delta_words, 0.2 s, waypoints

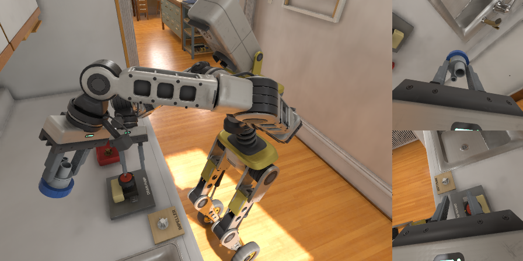R -185 523 490, 18 73 -66, -96 0 -27, 42. L -263 349 316, -51 82 -25, -43 -50 -75, 41. Base. Camera 665, 0 61 79, 100 -1 0

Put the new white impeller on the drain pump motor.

R right 50 down 30 near 60 ccw 17 open 20 L up 1 close 10 B500500500
